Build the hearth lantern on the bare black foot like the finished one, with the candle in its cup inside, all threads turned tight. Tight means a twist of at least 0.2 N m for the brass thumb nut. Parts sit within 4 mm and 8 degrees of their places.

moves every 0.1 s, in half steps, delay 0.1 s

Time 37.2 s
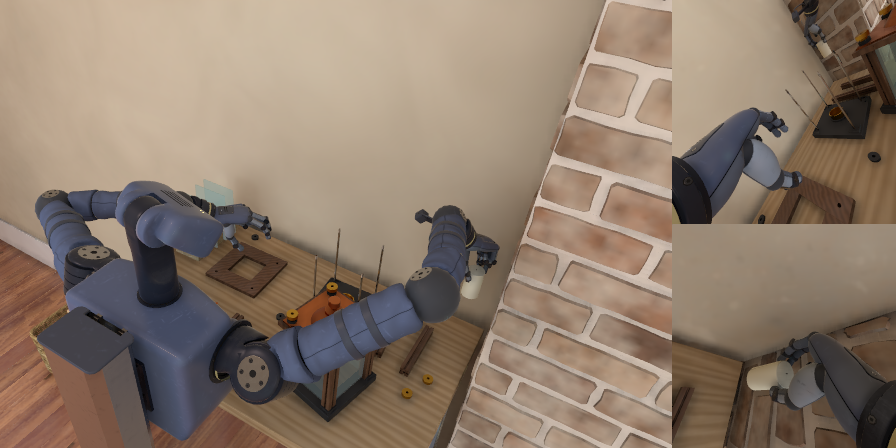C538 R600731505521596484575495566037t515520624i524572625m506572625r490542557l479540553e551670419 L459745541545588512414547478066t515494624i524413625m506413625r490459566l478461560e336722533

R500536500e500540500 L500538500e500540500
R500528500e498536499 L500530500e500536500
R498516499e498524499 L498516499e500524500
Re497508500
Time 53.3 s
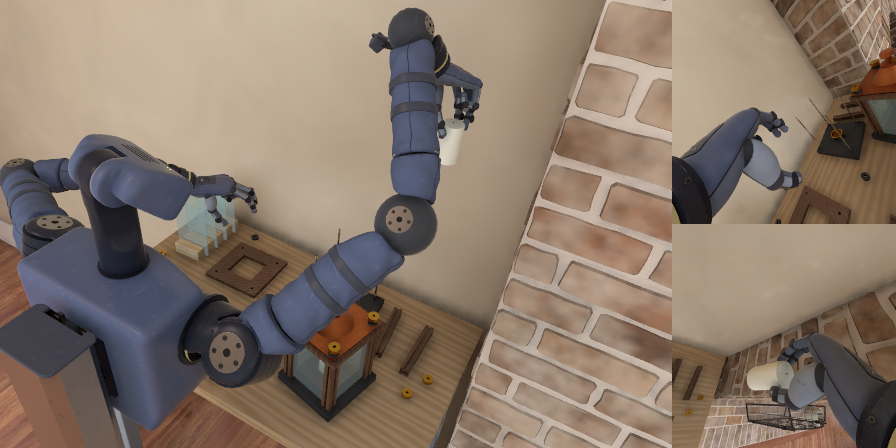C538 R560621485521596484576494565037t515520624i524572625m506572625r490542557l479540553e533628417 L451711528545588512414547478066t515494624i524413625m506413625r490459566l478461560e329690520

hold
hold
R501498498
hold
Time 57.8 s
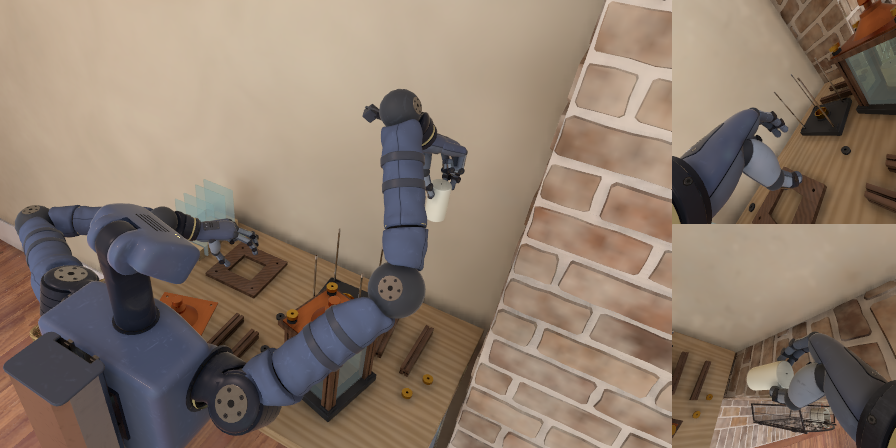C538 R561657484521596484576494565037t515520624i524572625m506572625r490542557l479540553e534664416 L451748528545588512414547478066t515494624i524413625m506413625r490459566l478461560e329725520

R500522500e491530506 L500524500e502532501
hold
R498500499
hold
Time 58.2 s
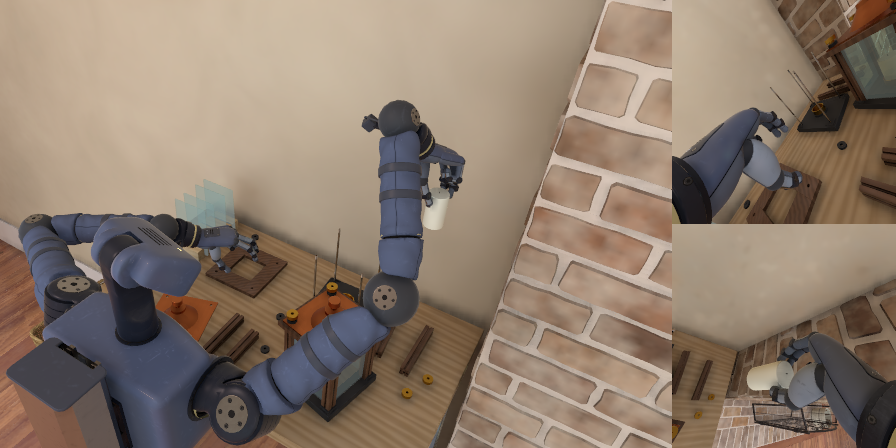C538 R561659485521596484576494565037t515520624i524572625m506572625r490542557l479540553e533668417 L452751528545588512414547478066t515494624i524413625m506413625r490459566l478461560e329729520

hold
hold
R500498500
hold
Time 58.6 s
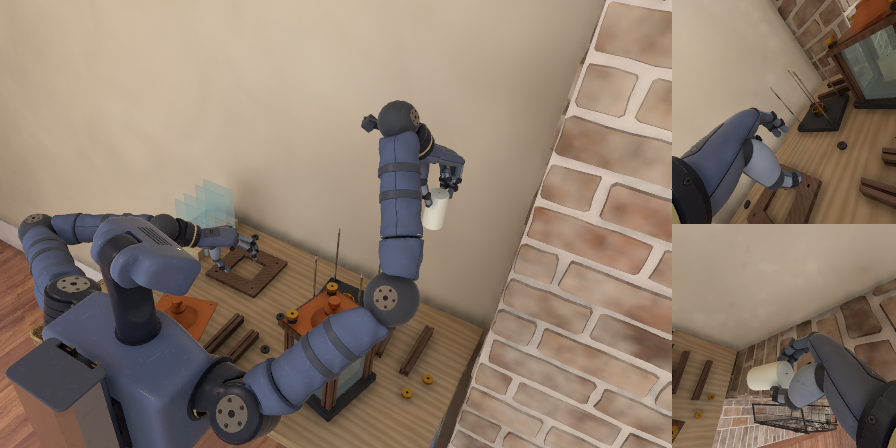C538 R561660484521596484576494565037t515520624i524572625m506572625r490542557l479540553e533668416 L452751528545588512414547478066t515494624i524413625m506413625r490459566l478461560e329729520

hold
hold
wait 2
R501498498
hold
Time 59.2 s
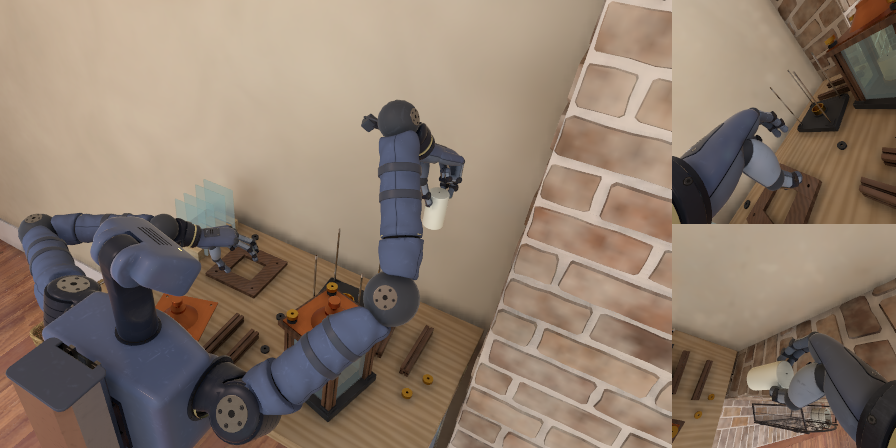C538 R561659484521596484576494565037t515520624i524572625m506572625r490542557l479540553e533668416 L452751528545588512414547478066t515494624i524413625m506413625r490459566l478461560e329729520

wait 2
R497498500 L500498500
R497492500e502494501 L500492500e500492500
R500484500e502486501 L500484500e500484500
R501476498e503476500 L498476499e500476500
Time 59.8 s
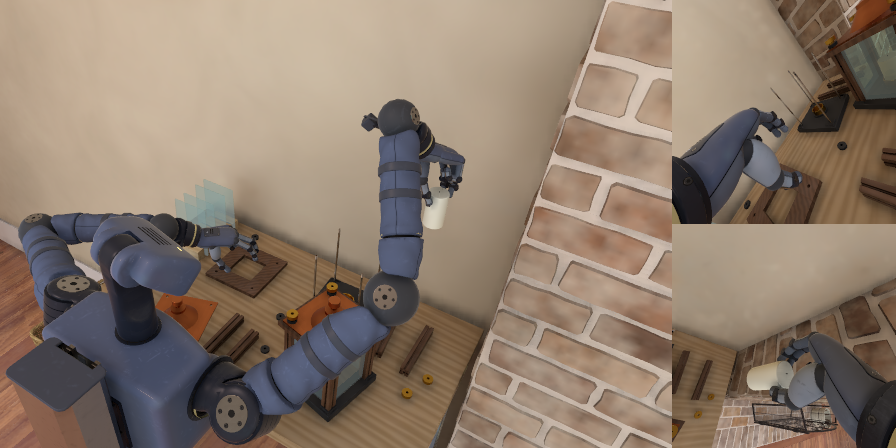C538 R560658484521596484575494565037t515520624i524572625m506572625r490542557l479540553e533666417 L452750528545588512414547478066t515494624i524413625m506413625r490459566l478461560e329728520

R501468498e501468498 L498470499e500468500
R498460499e500462500 L498462499e500460500
R498454499e497458500 L500456500e500458500
R498448499e493452502 L500448500e502456501
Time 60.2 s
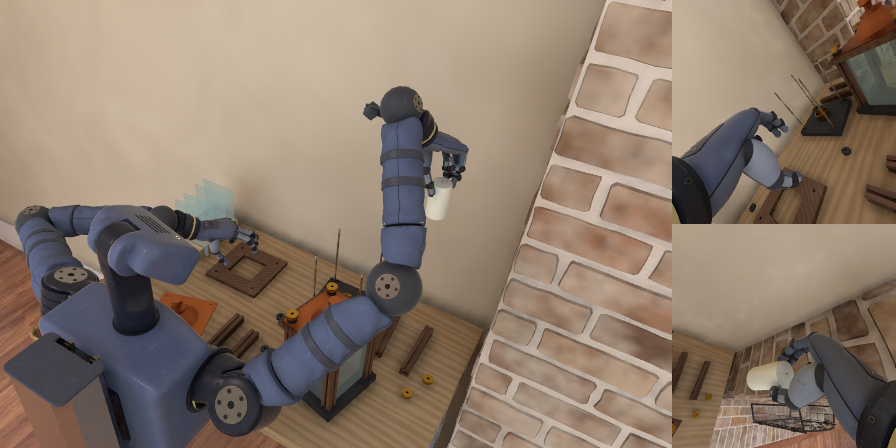C538 R561651484521596484576494565037t515520624i524572625m506572625r490542557l479540553e533658417 L451742527545588512414547478066t515494624i524413625m506413625r490459566l478461560e329720520

R500448500e492452504 L500448500e502456501
R500454500e496456502 L500456500e500458500
R500460500e500460500 L500460500e500460500
R500460500e500460500 L500460500e500460500
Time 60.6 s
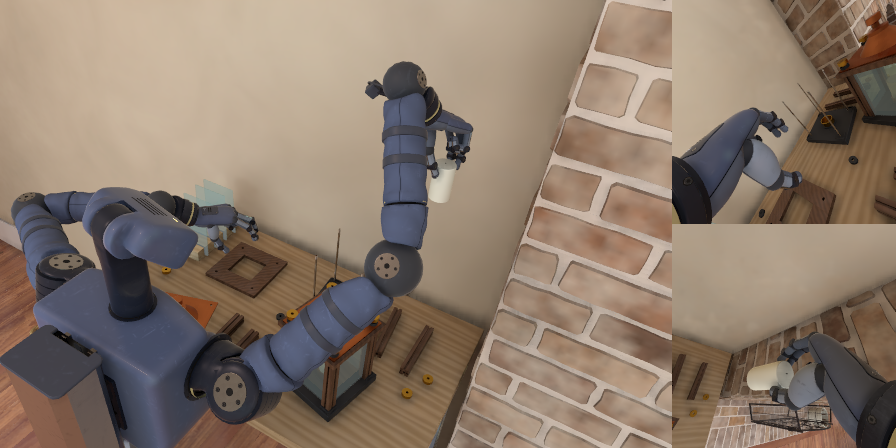C538 R561641484521596484576494565037t515520624i524572625m506572625r490542557l479540553e532650417 L451733528545588512414547479066t515494624i524413625m506413625r490459566l478461560e329712520

R500462500e503462500 L498462499e500460500
R498460499e503460500 L498462499e500460500
R498458499e500458500 L500458500e500458500
R500458500e500458500 L500458500e500458500
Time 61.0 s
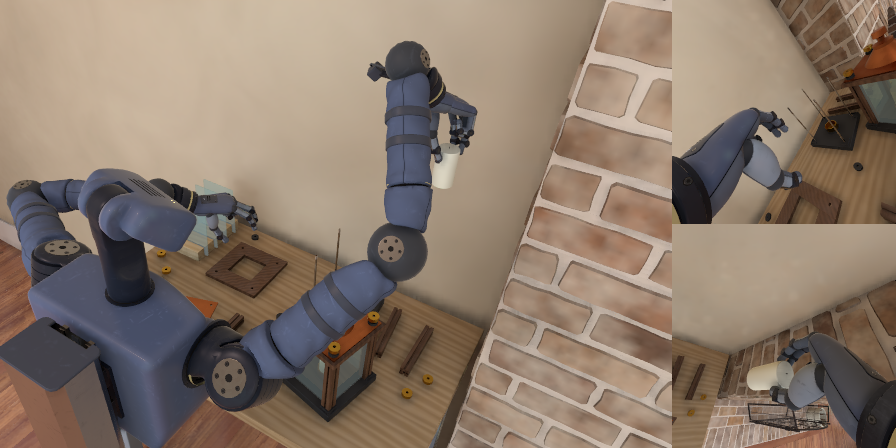C538 R561632484521596484576494565037t515520624i524572625m506572625r490542557l479540553e532641417 L451724528545588512414547478066t515494624i524413625m506413625r490459566l478461560e329704520

R500456500e500458500 L500458500e500458500
R500456500e500456500 L498456499e500456500
R498458499e501458498 L500458497e500458500
R498456499e500458500 L500458500e500458500
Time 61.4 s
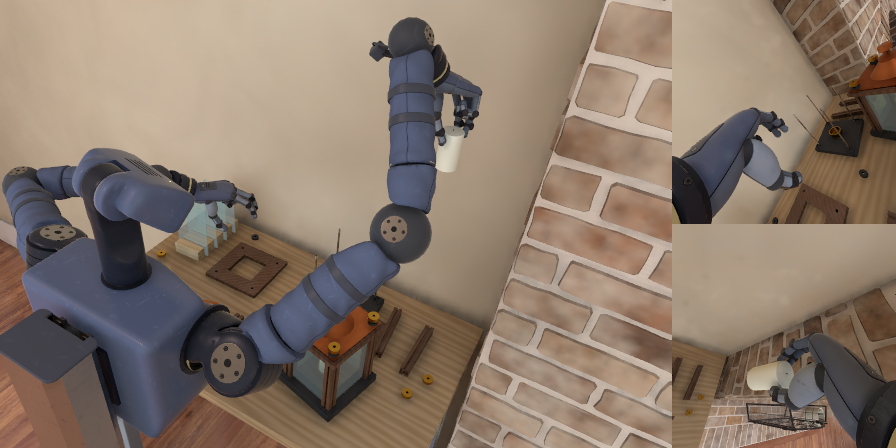C538 R561623484521596484576494565037t515520624i524572625m506572625r490542557l479540553e532632417 L451715528545588512414547478066t515494624i524413625m506413625r490459566l478461560e329694520

R500458500e500458500 L500460500e500458500
R500458500e500458500 L500458500e500458500
R500456500e498458499 L500456500e500458500
R500458500e500458500 L500458500e500458500
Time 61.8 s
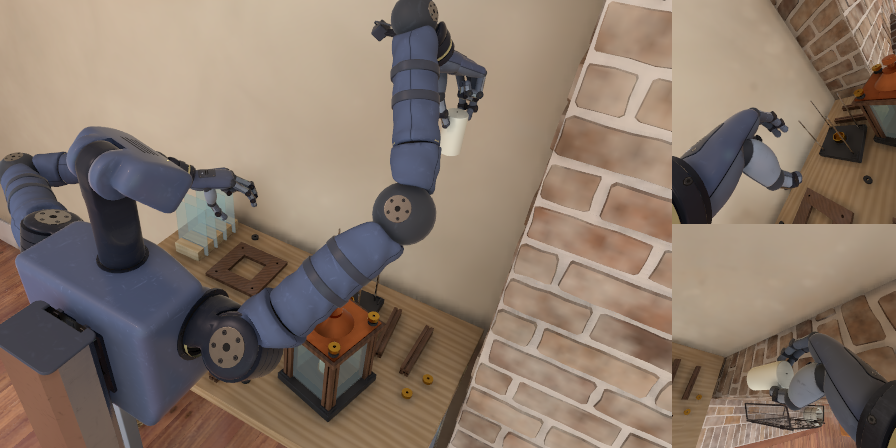C538 R561614484521596484576494565037t515520624i524572625m506572625r490542557l479540553e532623417 L452706528545588512414547478066t515494624i524413625m506413625r490459566l478461560e329685520

R498458499e501458498 L498460499e500458500
R500458497e501458498 L498460499e500458500
R500458497e500460500 L500458500e500458500
R500460500e500460500 L500460500e500460500
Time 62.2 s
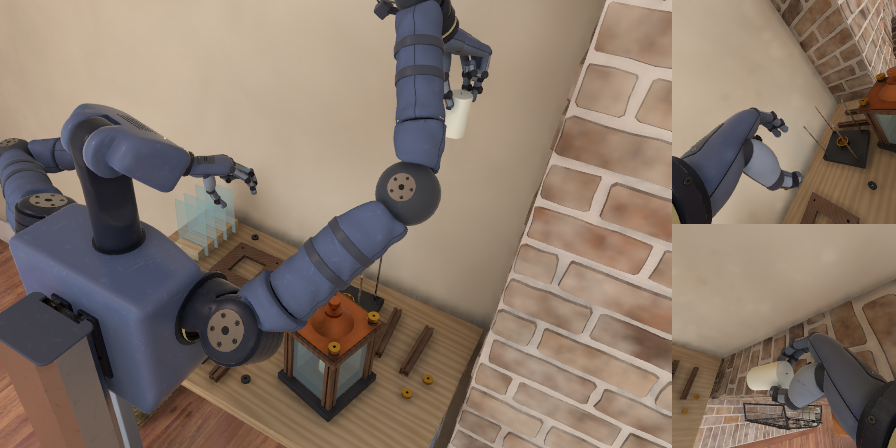C538 R561603484521596484576494565037t515520624i524572625m506572625r490542557l479540553e532611417 L451695527545588512414547478066t515494624i524413625m506413625r490459566l478461560e329673520

R499458502e499458502 L500458500e500460500
R500458500e500458500 L500458500e500460500
R498458499e500458500 L498458499e500458500
R498458499e500460500 L498460499e500458500
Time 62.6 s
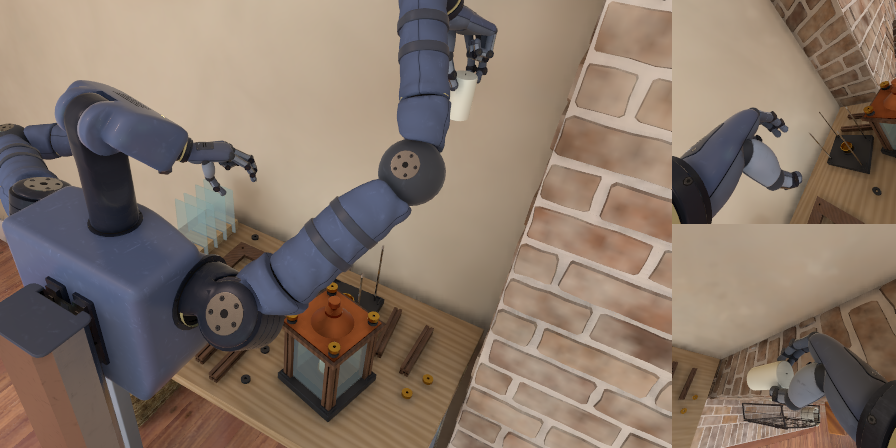C538 R561595484521596484576494565037t515520624i524572625m506572625r490542557l479540553e532602417 L452686528545588512414547478066t515494624i524413625m506413625r490459566l478461560e329664520

R498458499e500460500 L500460500e500460500
R500460500e501460498 L500462500e500460500
R500466500e505464496 L500466500e500462500
R500476500e508472496 L500476500e498468499
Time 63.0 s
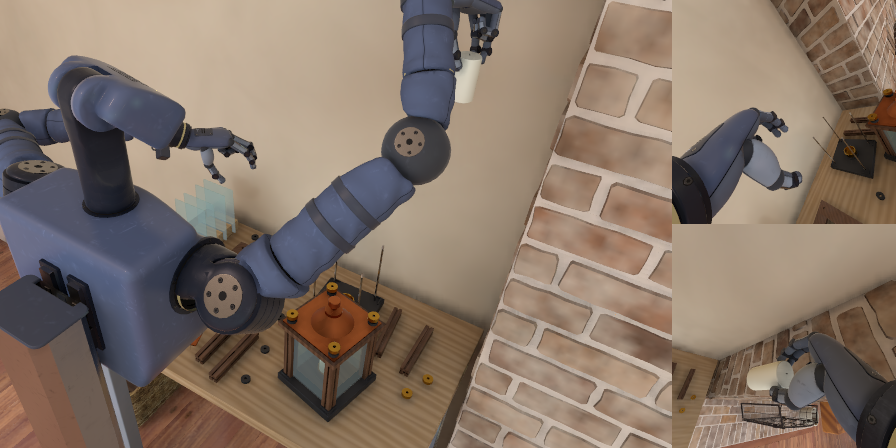C538 R561586484521596484576494565037t515520624i524572625m506572625r490542557l479540553e532594417 L451678528545588512414547478066t515494624i524413625m506413625r490459566l478461560e329656520

R500484500e505482496 L500484500e500480500
R500490500
hold
hold
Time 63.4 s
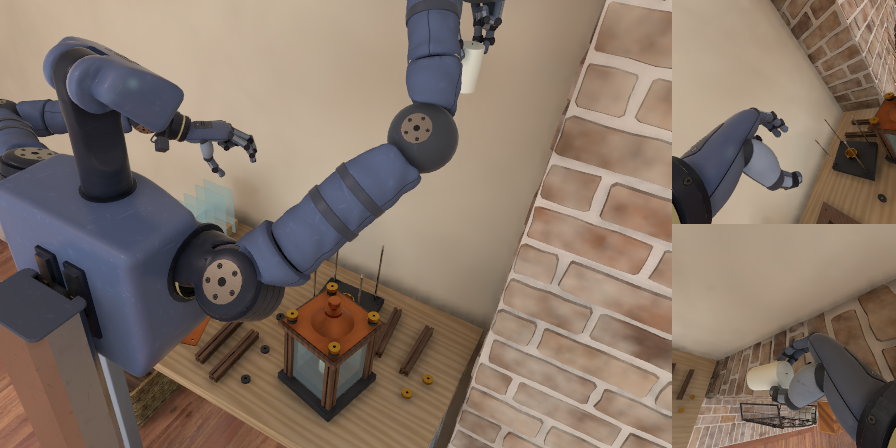C538 R561583484521596484576494565037t515520624i524572625m506572625r490542557l479540553e533591416 L452675528545588512414547478066t515494624i524413625m506413625r490459566l478461560e329653520

L498496499
R498498499
hold
B494500500
